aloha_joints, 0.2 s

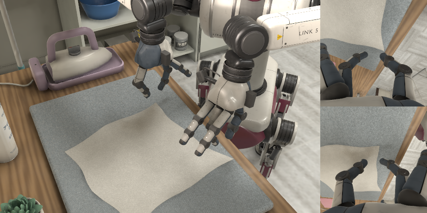R joints 169 41 63 106 120 85 88, 618 -198 99, 0 0 -100, -85 53 0, 29, tips 0 -24 145, 23 103 129, 0 22 146, -23 103 129. L joints 156 11 72 75 -69 -78 28, 742 7 99, 22 -5 -97, -82 53 -21, 29, tips 0 24 145, 23 -102 129, 0 -22 147, -23 -102 129. Torso joints 17. Camera 1344 61 686, -72 -24 -65, -31 95 -1
[2.725, 0.191, 1.263, 1.316, -1.202, -1.364, 0.492, 0.23, 0.000, 0.024, 0.145, 0.023, -0.102, 0.129, 0.000, -0.022, 0.147, -0.023, -0.102, 0.129, 2.951, 0.714, 1.097, 1.843, 2.097, 1.482, 1.529, 0.23, 0.000, -0.024, 0.145, 0.023, 0.103, 0.129, 0.000, 0.022, 0.146, -0.023, 0.103, 0.129, 0.017]

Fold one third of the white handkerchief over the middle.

[2.680, 0.145, 1.252, 1.226, -1.157, -1.412, 0.449, 0.23, 0.000, 0.024, 0.145, 0.023, -0.102, 0.129, 0.000, -0.022, 0.147, -0.023, -0.102, 0.129, 2.925, 0.712, 1.082, 1.859, 2.071, 1.446, 1.540, 0.23, 0.000, -0.024, 0.145, 0.023, 0.103, 0.129, 0.000, 0.023, 0.147, -0.023, 0.103, 0.129, 0.017]
